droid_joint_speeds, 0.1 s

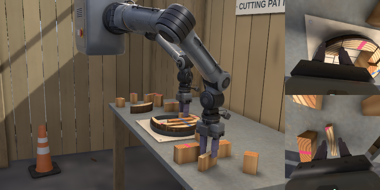R joints 81 85 -122 105 -49 -11 -97, 297 -499 63, 0 0 -100, 41 -91 0, 38. L joints 84 3 -126 75 -54 3 -18, 483 34 56, 0 0 -100, -4 -100 0, 42. Torso joints 567. Base. Camera -337 -1415 520, 36 91 -21, 93 -36 1

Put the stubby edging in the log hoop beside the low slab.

[0.00, 0.00, 0.00, 0.00, 0.00, 0.00, 0.00, 0.87, 0.00, 0.00, 0.00, 0.00, 0.00, 0.00, 0.00, 0.25, 0.000, 0.000, 0.000, 0.00]
